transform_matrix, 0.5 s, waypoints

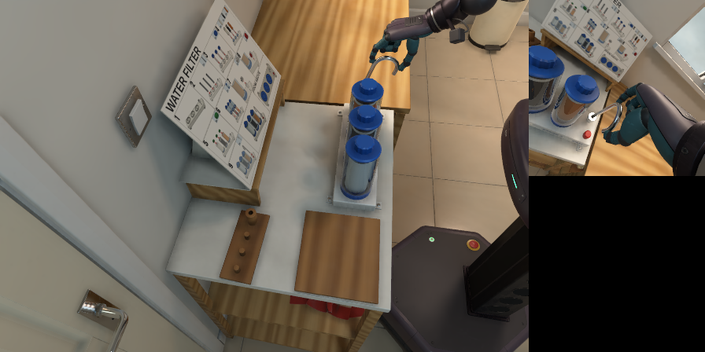R 387 -277 219, 21 -1 -98, 98 -4 21, 41, tips 15 9 124, 15 85 125, 6 45 62, -10 43 56, -22 42 51. Base. Camera 484 546 868, 19 -54 -82, -98 -20 -9
matrix: 0.042 0.976 0.214 0.387 0.999 -0.041 -0.006 -0.277 0.003 0.214 -0.977 0.219; gripper: 0.041; thumb: 0.015 0.009 0.124; index: 0.015 0.085 0.125; middle: 0.006 0.045 0.062; ring: -0.010 0.043 0.056; little: -0.022 0.042 0.051
base: 0.000 0.000 0.000

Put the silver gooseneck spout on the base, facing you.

matrix: 0.041 0.977 0.210 0.382 0.999 -0.041 -0.005 -0.277 0.004 0.210 -0.978 0.216; gripper: 0.026; thumb: 0.017 0.032 0.121; index: 0.017 0.063 0.122; ring: -0.010 0.043 0.055; little: -0.021 0.042 0.051
